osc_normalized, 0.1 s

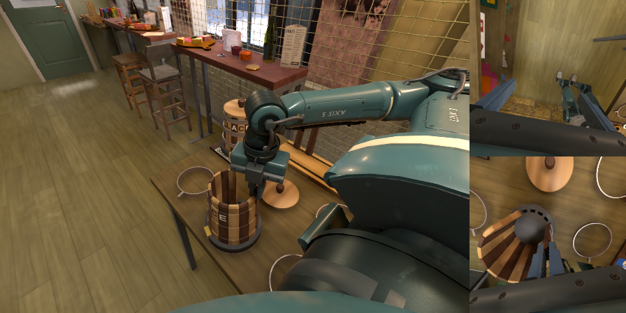R 286 -308 1040, 0 0 -100, -90 -44 0, 7. L 372 412 1297, 0 0 -100, 0 -100 0, 110. Base. Head -43 41. Camera 91 -57 1425, 55 -51 -66, -68 -73 0

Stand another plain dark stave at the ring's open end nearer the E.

[0.000, 0.000, 0.000, 0.000, 0.000, 0.000, 1.00, 0.000, 0.000, 0.000, 0.000, 0.000, 0.000, -1.00, 0.000, 0.000, 0.000, 0.000, 0.000]
